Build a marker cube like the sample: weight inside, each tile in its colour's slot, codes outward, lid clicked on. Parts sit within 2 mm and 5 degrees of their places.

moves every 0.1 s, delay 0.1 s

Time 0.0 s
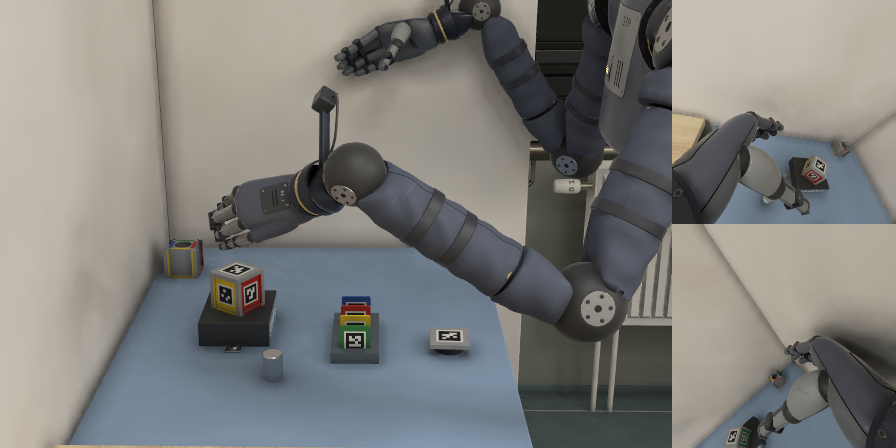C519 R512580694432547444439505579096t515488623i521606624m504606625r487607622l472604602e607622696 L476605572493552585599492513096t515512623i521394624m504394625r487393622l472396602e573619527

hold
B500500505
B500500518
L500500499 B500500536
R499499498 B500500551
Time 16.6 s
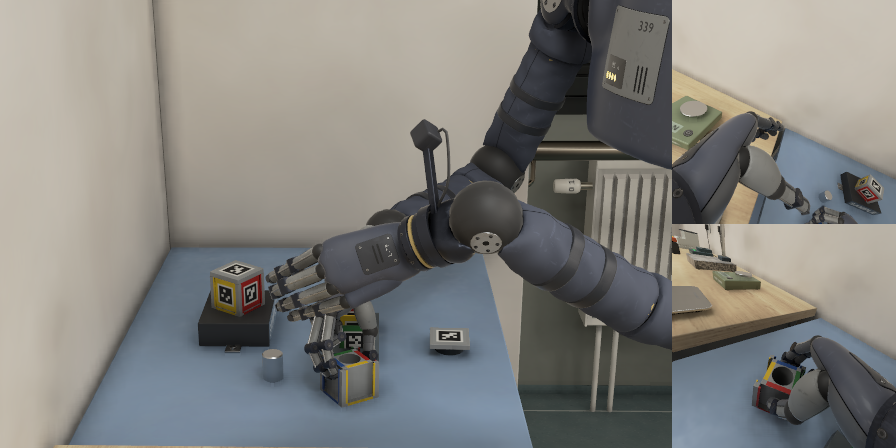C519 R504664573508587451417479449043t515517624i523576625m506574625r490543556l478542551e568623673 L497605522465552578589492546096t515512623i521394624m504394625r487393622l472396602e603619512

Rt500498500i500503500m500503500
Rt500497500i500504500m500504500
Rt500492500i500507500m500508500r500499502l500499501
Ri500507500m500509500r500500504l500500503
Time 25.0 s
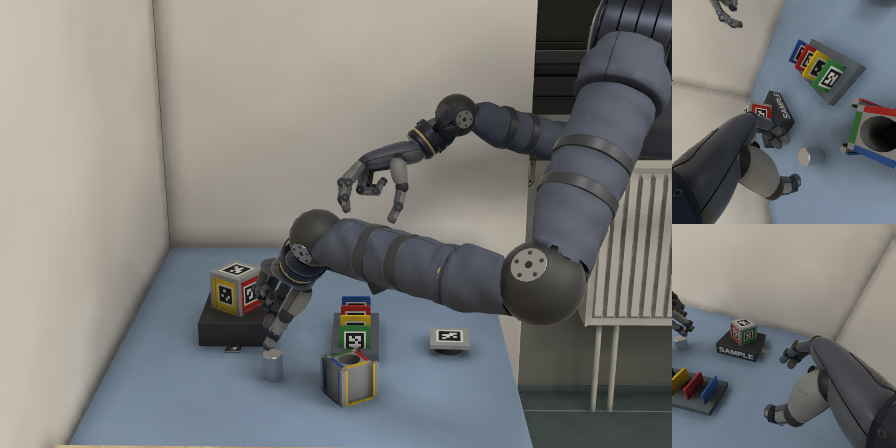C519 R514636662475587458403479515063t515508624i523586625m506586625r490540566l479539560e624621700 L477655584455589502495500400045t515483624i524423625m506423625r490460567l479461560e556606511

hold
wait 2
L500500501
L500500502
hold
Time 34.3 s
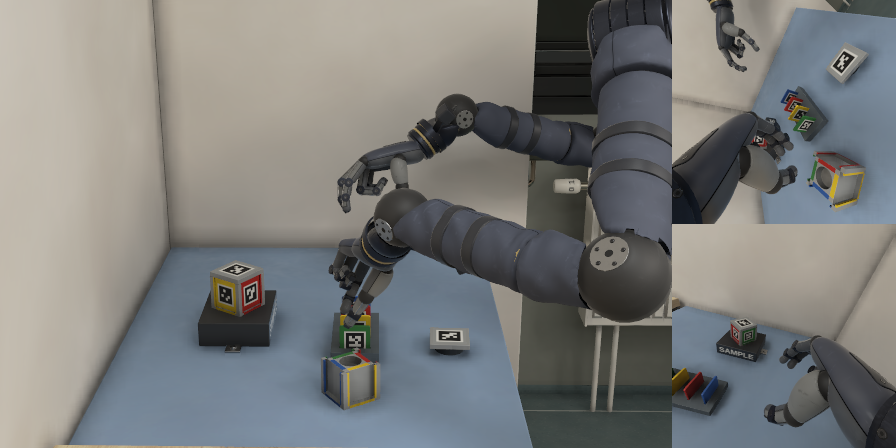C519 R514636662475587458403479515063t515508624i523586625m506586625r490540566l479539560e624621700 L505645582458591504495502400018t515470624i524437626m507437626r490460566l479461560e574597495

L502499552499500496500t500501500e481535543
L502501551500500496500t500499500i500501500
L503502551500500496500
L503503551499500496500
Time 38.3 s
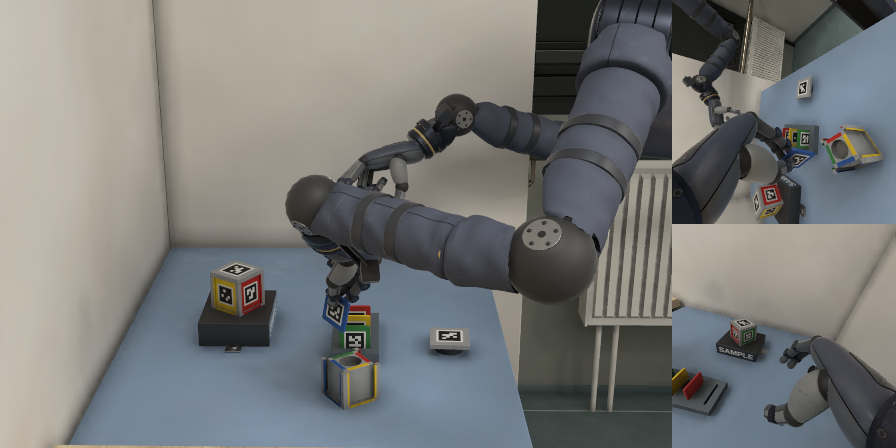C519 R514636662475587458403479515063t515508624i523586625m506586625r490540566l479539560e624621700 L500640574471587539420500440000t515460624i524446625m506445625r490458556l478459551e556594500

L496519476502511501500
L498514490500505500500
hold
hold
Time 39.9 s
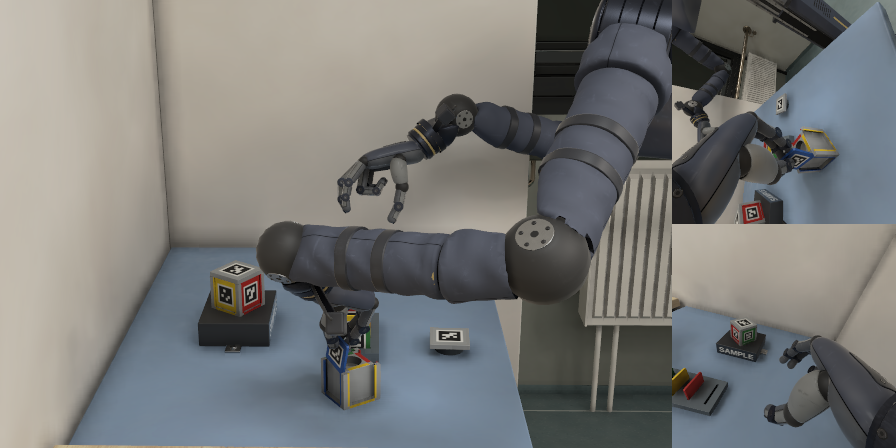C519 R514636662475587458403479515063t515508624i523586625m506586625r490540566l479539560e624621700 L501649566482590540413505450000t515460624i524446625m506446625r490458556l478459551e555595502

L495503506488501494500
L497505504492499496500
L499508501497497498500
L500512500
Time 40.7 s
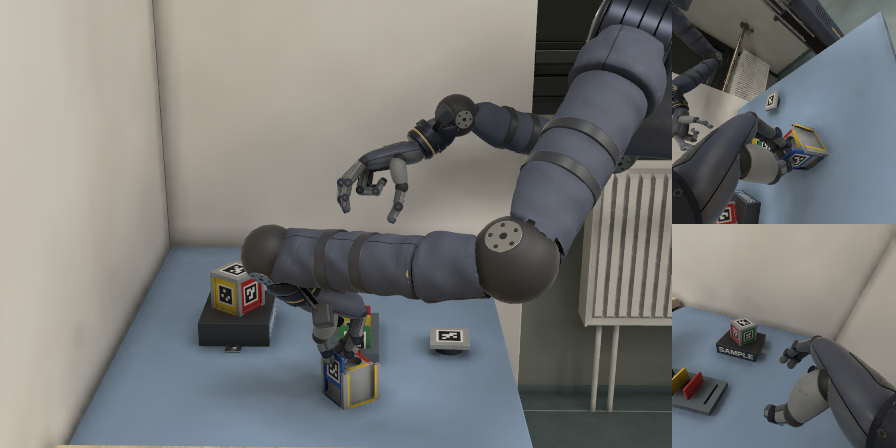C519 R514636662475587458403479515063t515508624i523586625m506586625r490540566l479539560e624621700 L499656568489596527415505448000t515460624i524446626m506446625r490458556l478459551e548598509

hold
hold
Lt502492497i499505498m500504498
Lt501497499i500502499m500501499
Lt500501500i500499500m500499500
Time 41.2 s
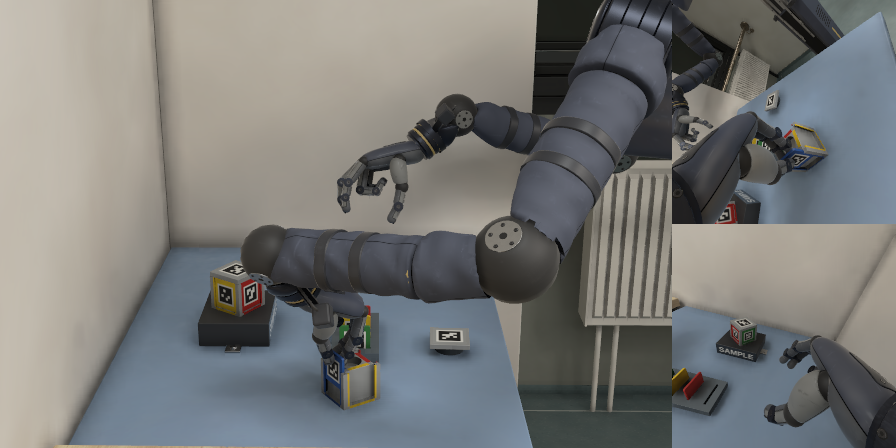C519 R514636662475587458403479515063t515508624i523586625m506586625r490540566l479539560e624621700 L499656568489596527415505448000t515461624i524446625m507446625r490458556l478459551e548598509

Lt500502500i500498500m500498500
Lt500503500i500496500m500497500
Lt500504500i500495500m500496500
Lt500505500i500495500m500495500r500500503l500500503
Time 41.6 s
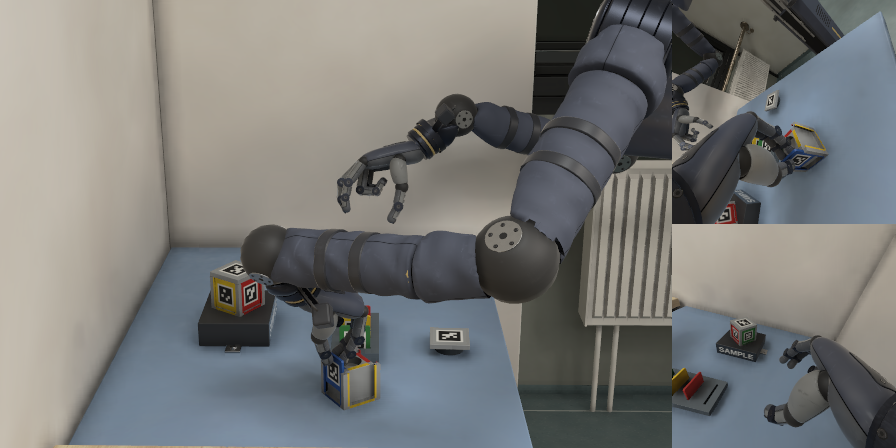C519 R514636662475587458403479515063t515508624i523586625m506586625r490540566l479539560e624621700 L499656568489596527415505448005t515463624i524443625m507443625r490458556l478459551e548598509

Lr500501504l500501503
Lr500502507l501502506
Lr500500504l500501503
Lr500500504l500500503
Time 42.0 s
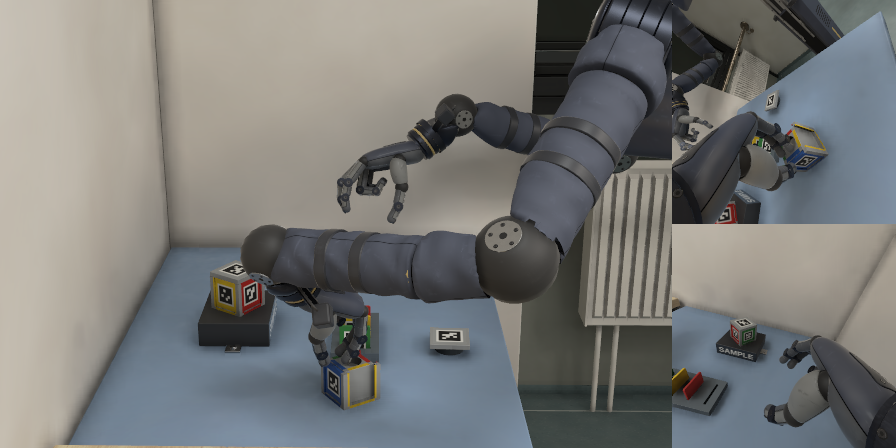C519 R514636662475587458403479515063t515508624i523586625m506586625r490540566l479539560e624621700 L499656568489596527415505448013t515467624i524439625m507439625r490459562l479460556e548598509

Lr500500502l500500502
hold
Lr500500502
Lr500501502l500500501
L500497500
L501485501500499500500
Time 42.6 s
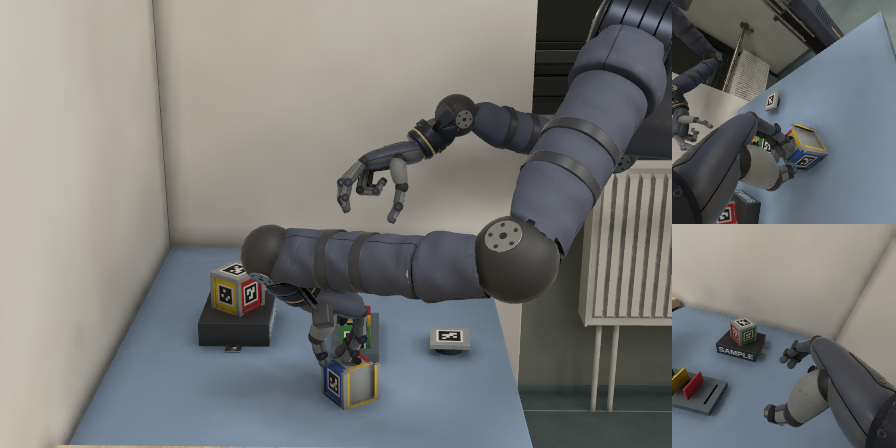C519 R514636662475587458403479515063t515508624i523586625m506586625r490540566l479539560e624621700 L499656568489596527415505448014t515468624i524439625m507439625r490460566l478460559e548598509

L502474506500496500500l501501501
L504474524498487499500
L507480542496477498500
L509490553495472497500
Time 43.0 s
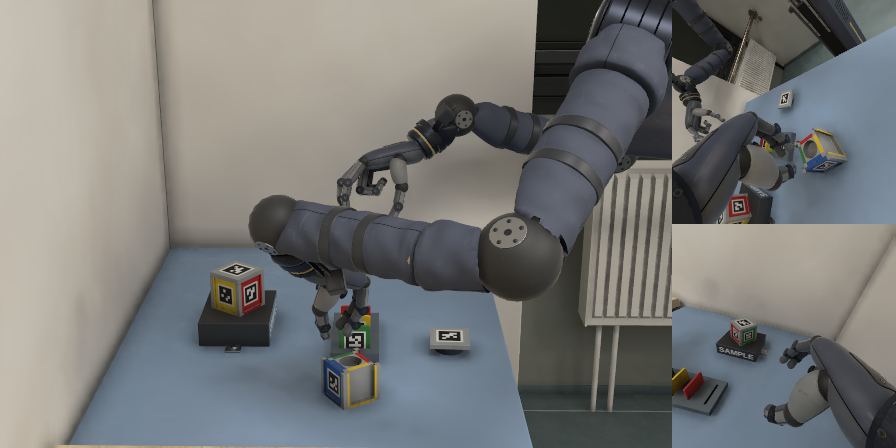C519 R514636661475587458403479515063t515508624i523586625m506586625r490540566l479539560e624621700 L500647574486596524422504437014t515468624i524439625m507439625r490460566l479461560e549596507

L509497556495470496500
L509500556496469496500
L509502555496469496500
L508505555497469495500
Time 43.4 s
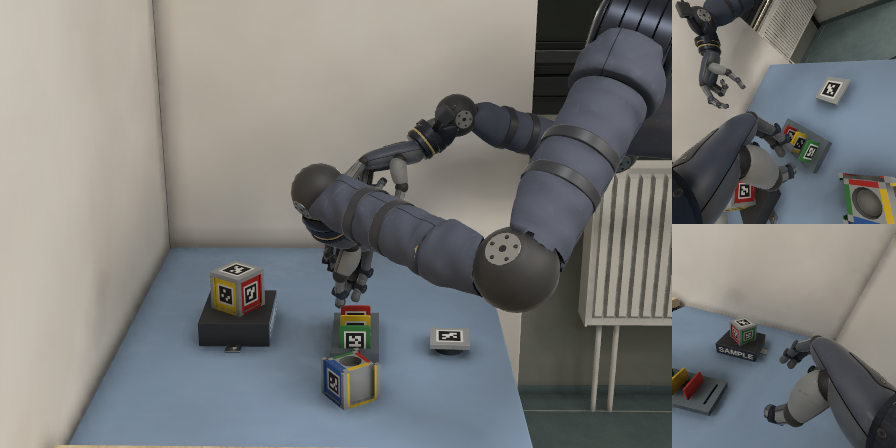C519 R514636662475587458403479516063t515508624i523586625m506586625r490540566l479539560e624621700 L504645597485598510456502410014t515468624i524439625m507438625r490460566l479461560e550603513

L508508554498471495500
L506515542499478497500
L504519527499485498500
L502515512499492499500
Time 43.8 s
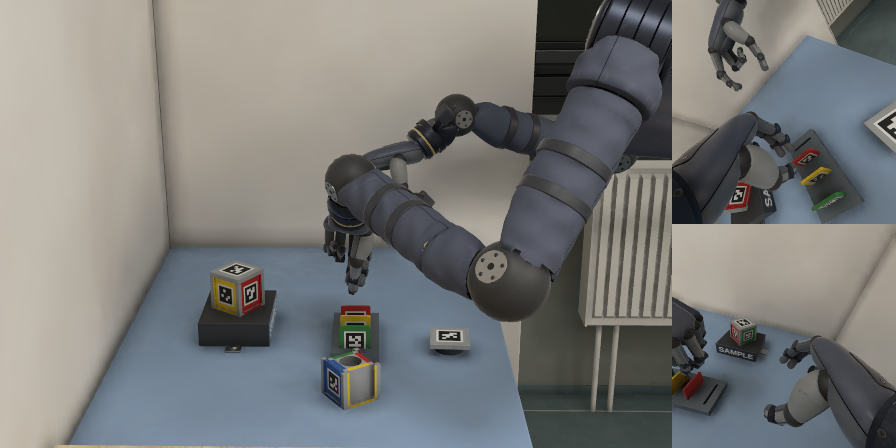C519 R514636662475587458403479516063t515508624i523586625m506586625r490540566l479539560e624621700 L507650616489599501492500400014t515468624i524439625m507438625r490460566l479461560e550612526

hold
hold
hold
L500510500
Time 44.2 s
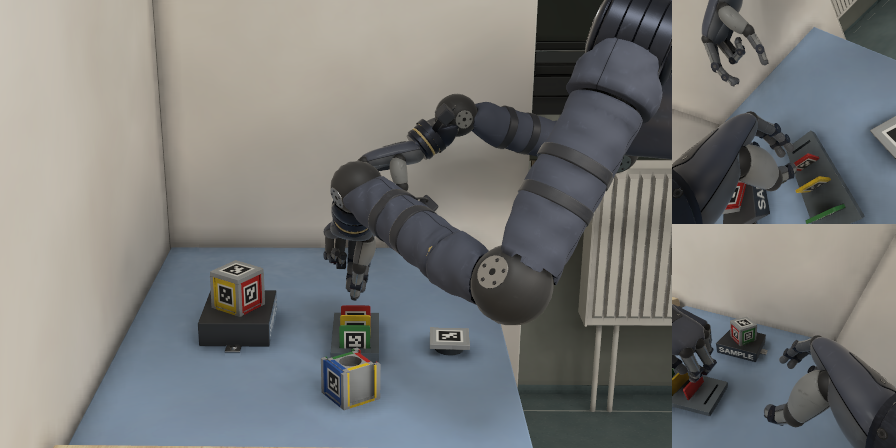C519 R514636662475587458403479515063t515508624i523586625m506586625r490540566l479539560e624621700 L507652618490599500496500400014t515468624i524439625m507438625r490460566l479461560e552614529

L500520500t500496500i500504500m500504500
L501522500t500495500i500505500
L500516500t500495500i499505500m500505500
L500509500t500495500i499506500m500505500
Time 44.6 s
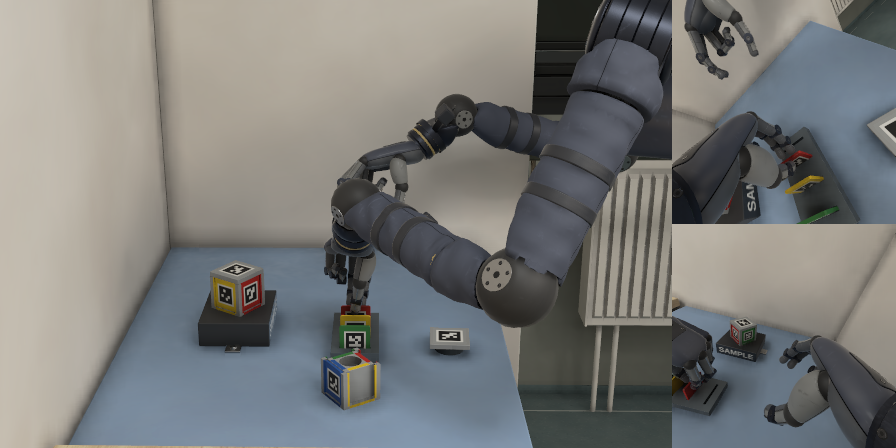C519 R514636662475587458403479516063t515508624i523586625m506586625r490540566l479539560e624621700 L507660618490599500496500400006t515464624i524443626m507442625r490460566l479461560e553615529

Lt500496500i500506500m500505500
Lt500496500m500505500
Lt500497499i500502499m500501500
Lt501492497i499503498m499501498r500500498l500500498
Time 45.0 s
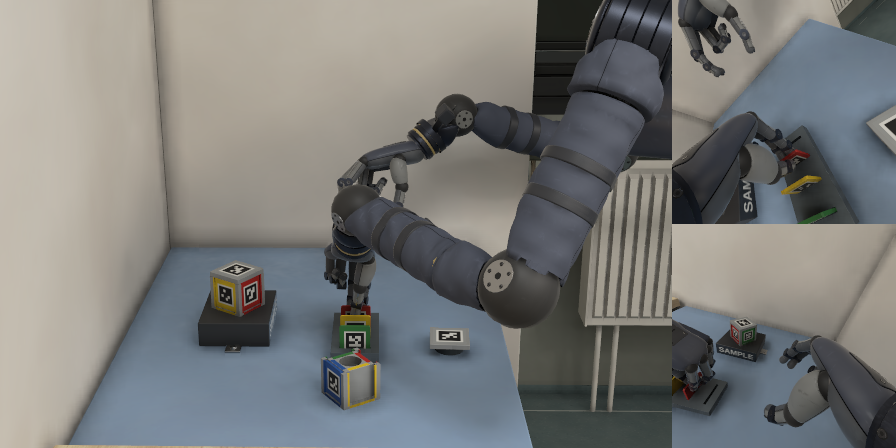C519 R514636662475587458403479516063t515508624i523586625m506586625r490540566l479539560e624621700 L507661618490599500496500400001t515462625i524447626m507446626r490460566l479461560e554615529

Lt502487495i498505497m499503497r500500497
Lm499505497l501500497
Li498507498r500500497
L500498500r500500497l501499497
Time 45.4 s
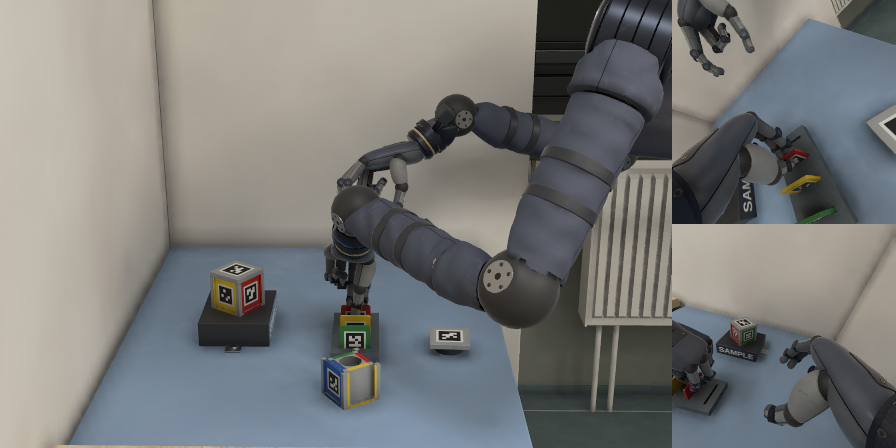C519 R514636662475587458403479516063t515508624i523586625m506586625r490540566l479539560e624621700 L507661618490599500496500400000t515460624i524446626m506446625r490460563l479461557e554615529

L500489500r500500497
L500478499r500500497l500500498
L500464499501499500500t501489496r500500497l500500498
L500456497501496501500
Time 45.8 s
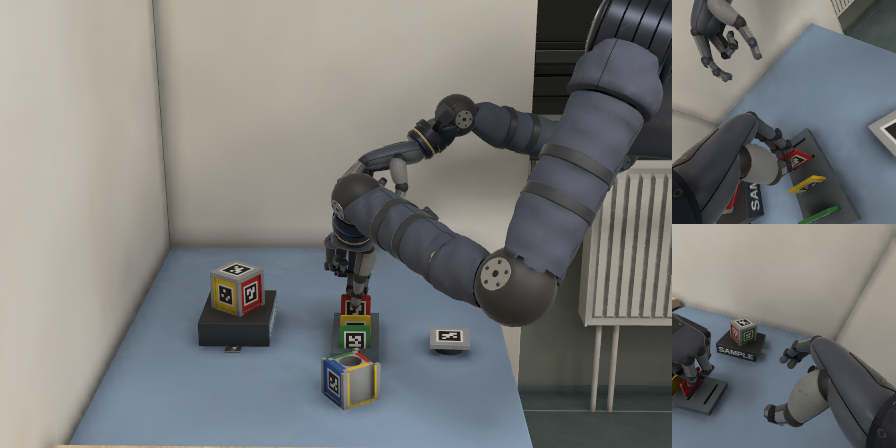C519 R514636662475587458403479515063t515508624i523586625m506586625r490540566l479539560e624621700 L507655618490599500496500400000t515461624i524447626m506446625r491460560l479461554e553615529

L501463490500486502500r500499498l500499498e503498491
L502478484499475502500e516504489
L503491480499470502500e524508490
L502496479499470502500r499499499l500499499e527510494
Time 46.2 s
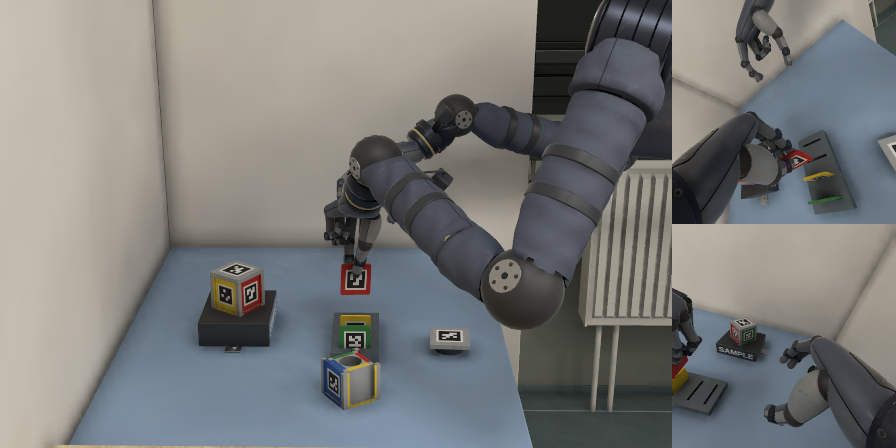C519 R514636662475587458403479515063t515508624i523586625m506586625r490540566l479539560e624621700 L508641612487599497527501404000t515461624i524447626m506446625r491459558l479460552e557614524

L502499480499470502500
L501499481498469503500
L501500480497469503500r500499499l500499499
L501500480497469502500
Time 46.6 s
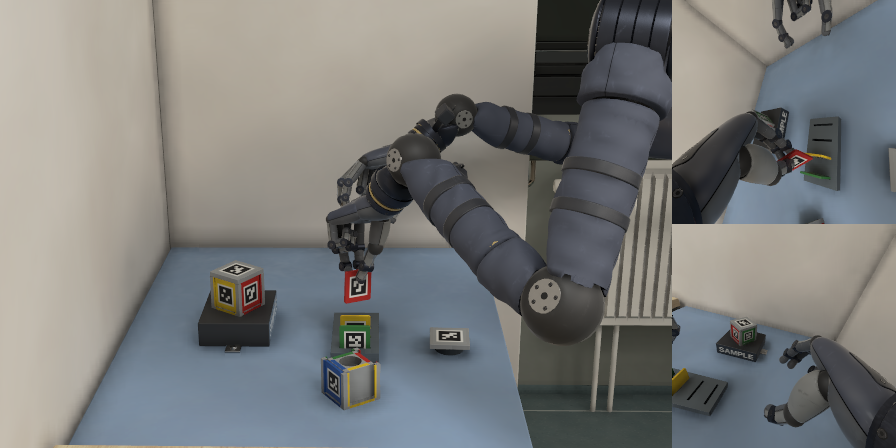C519 R514636662475587458403479515063t515508624i523586625m506586625r490540566l479539560e624621700 L508641603487598489566501425000t515461624i524447626m506446625r490459557l478459551e568619524

L501500480497469502500
L501500481497469502500r500499499
L501500481497470501500
L501500481496470500500
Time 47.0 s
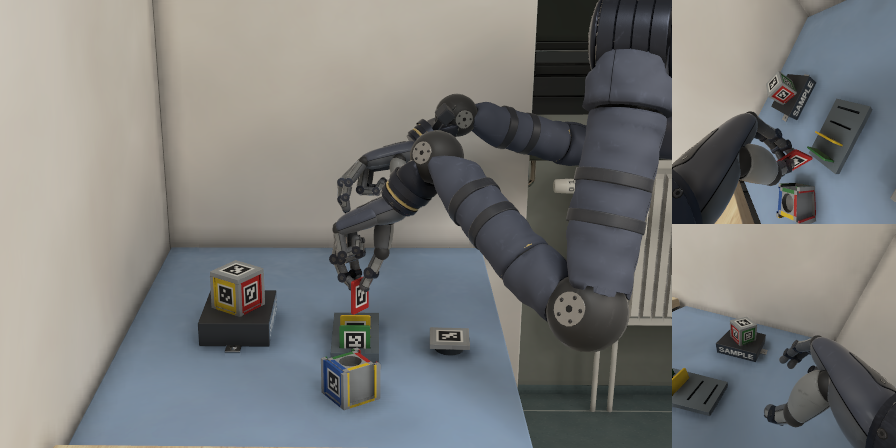C519 R514636662475587458403479515063t515508624i523586625m506586625r490540566l479539560e624621700 L509640595490598482590501457000t515461624i524447626m506446625r490458556l478458551e574623529

L501500480496469500500
L501500480496469500500
L501500480496470500500
L500500480496470499500
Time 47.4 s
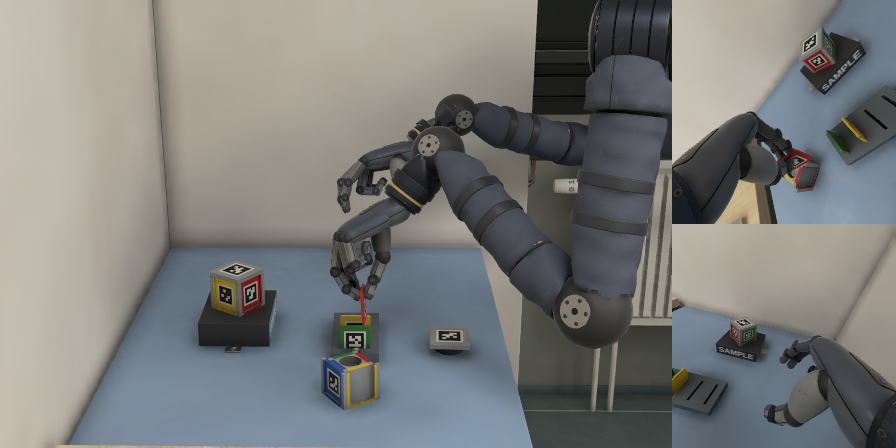C519 R514636662475587458403479515063t515508624i523586625m506586625r490540566l479539560e624621700 L509640585501597475600500506000t515461624i524447626m506446625r490457556l478458551e579628541

L500502480496469498500
L500506481496471498500
L500513485497477499500
L500517490498484499500
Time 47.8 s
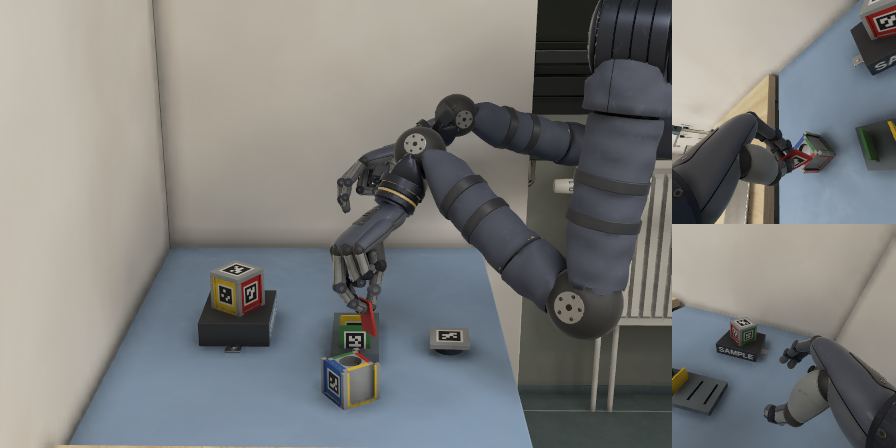C519 R514636662475587458403479516063t515508624i523586625m506586625r490540566l479539560e624621700 L510642577513596474591500542000t515461624i524447626m506446625r490457556l478458551e578629548

L501513495499492499500
hold
L500501500499500500500
Le497499497
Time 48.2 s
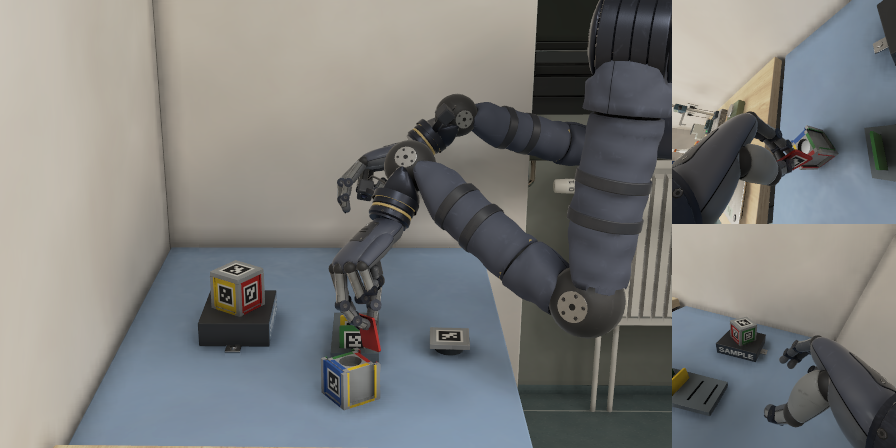C519 R514636662475587458403479515063t515508624i523586625m506586625r490540566l479539560e624621700 L510646575516595474585500552000t515461624i524447626m506446625r490457556l478458551e579629551

hold
hold
L500500500501500502500
L501499500501499504500
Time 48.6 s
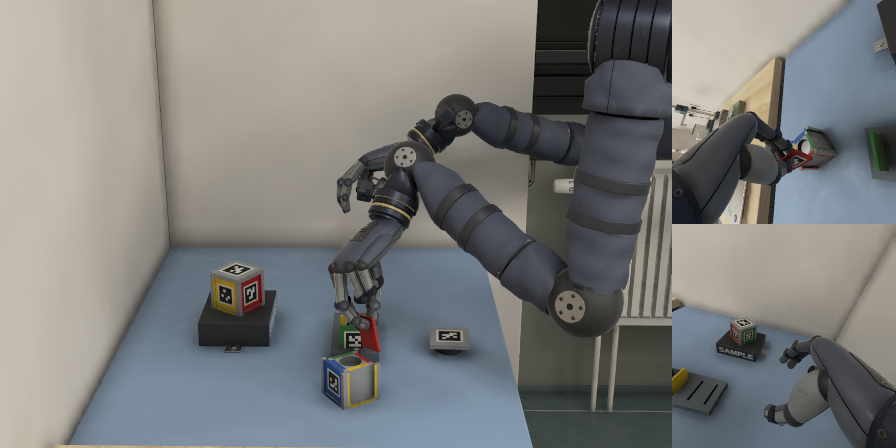C519 R514636662475587458403479515063t515508624i523586625m506586625r490540566l479539560e624621700 L510646575515595474586501552000t515461624i524447626m506446625r490457556l478458551e579629550

L501499500500499505500
L501500500500499505500i498507497
L501506500500499504500
L500511500
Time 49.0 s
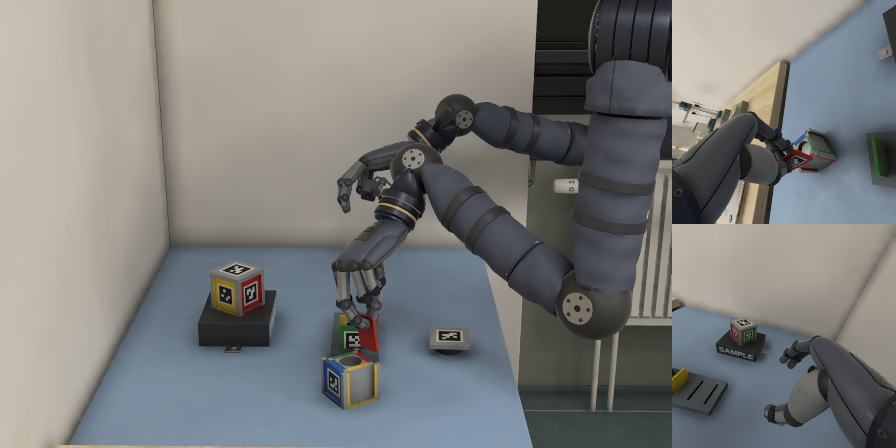C519 R514636662475587458403479516063t515508624i523586625m506586625r490540566l479539560e624621700 L510646575509596475585506553000t514461624i523447626m506446625r490457556l478458551e581629549

L498509500
L496504500
L495500503
L496499505501500500500
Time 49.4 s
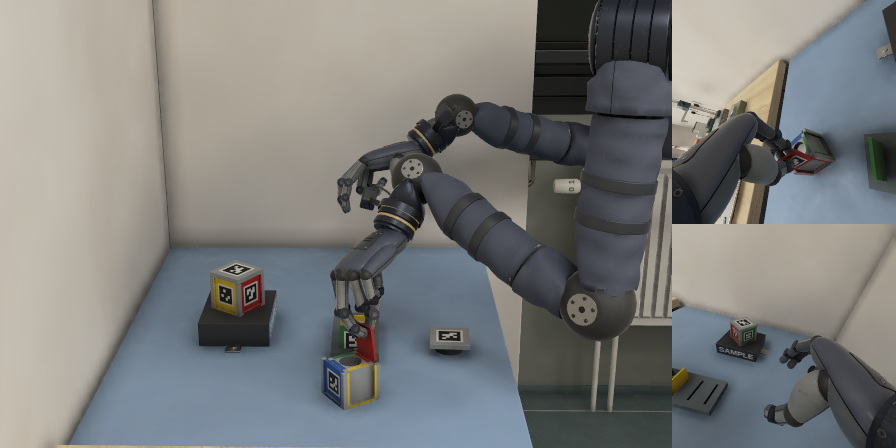C519 R514636662475587458403479516063t515508624i523586625m506586625r490540566l479539560e624621700 L509649575509596475584507553000t514461624i523447625m506446625r490457556l478458551e582629549

L499501501505502503500
L502502496509504506500
L504502493512503507500
L504503493512501507500
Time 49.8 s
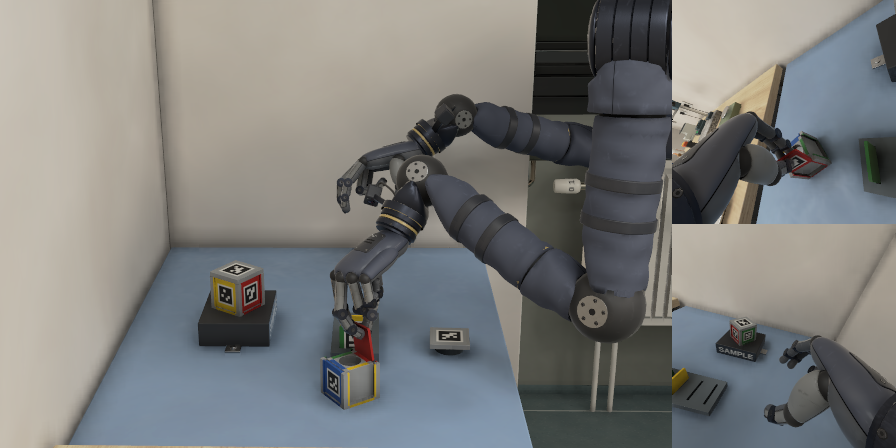C519 R514636662475587458403479515063t515508624i523586625m506586625r490540566l479539560e624621700 L509650575502599486586506551000t514461624i523447626m506446625r490457556l478458551e588629545

L503506496508499504500e513498486
L502509499503497502500m500504499e503498490
L501512500500497500500e500499494
L501514500e498498493
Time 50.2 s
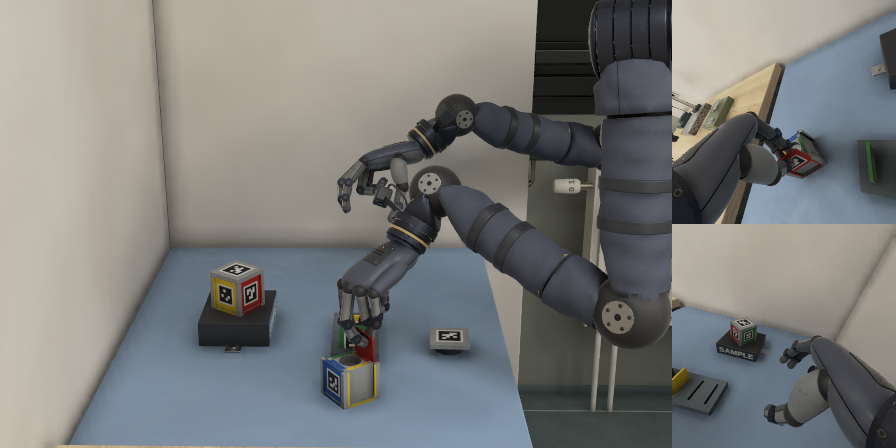C519 R514636662475587458403479516063t515508624i523586625m506586625r490540566l479539560e624621700 L509653575498600493584506554000t515461624i523447626m506446625r490457556l478458551e591629541

L501510500e498499494
Le499499497
hold
hold
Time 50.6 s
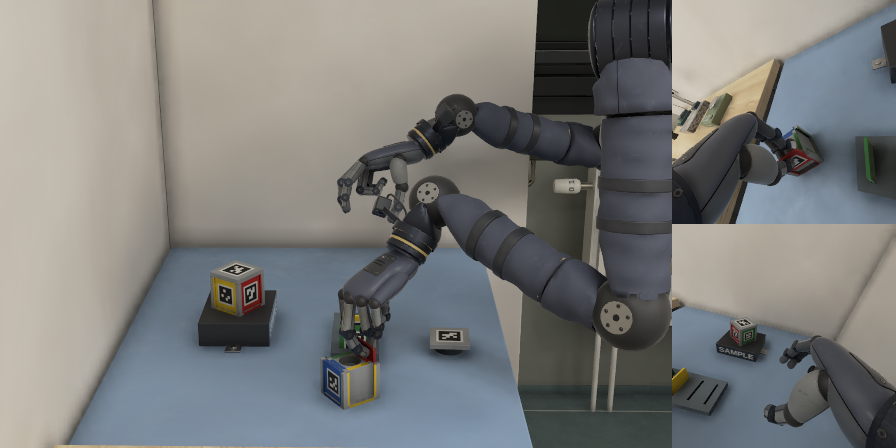C519 R514636662475587458403479516063t515508624i523586625m506586625r490540566l479539560e624621700 L510656575498600492584506554000t515461624i523447626m506446625r490457556l478458551e590628539

Lt501492498i499506498m500503499
Lt500497499i500502499m500501499
Lt500501500i500499500m500499500
Lt500502500i500498500m500498500
